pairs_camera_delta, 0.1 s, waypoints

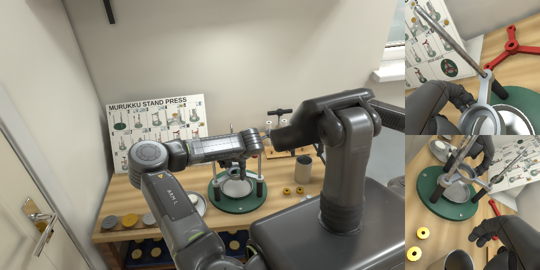R 368 63 987, 11 81 57, -96 -5 26, 71, tips 15 4 124, 24 90 126, 6 90 125, -10 40 66, -21 39 59. L 116 128 996, 12 81 58, 55 43 -72, 63, tips 15 -6 124, 24 -85 125, 7 -83 125, -10 -43 56, -22 -42 51. Base. Camera 794, -11 -81 -58

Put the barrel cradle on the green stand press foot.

R: position x=-1 y=+0 z=-1 rotation rx=-0.4 ry=+0.2 rz=+0.1 grip=+1 thumb thumb_x=+0 thumb_y=+0 thumb_z=+1 index index_x=+0 index_y=+0 index_z=+0 middle middle_x=+0 middle_y=+0 middle_z=+0 ring ring_x=+0 ring_y=+1 ring_z=-1 little little_x=+0 little_y=+0 little_z=+0 | L: position x=+2 y=+1 z=+1 rotation rx=-0.1 ry=-0.4 rz=+0.5 grip=-15 thumb thumb_x=+2 thumb_y=-31 thumb_z=-4 index index_x=-2 index_y=+15 index_z=-1 middle middle_x=+0 middle_y=+13 middle_z=-3 ring ring_x=+0 ring_y=+0 ring_z=+0 little little_x=+0 little_y=+0 little_z=+0 | base forward=+0 left=-1 turn_left=+0.0
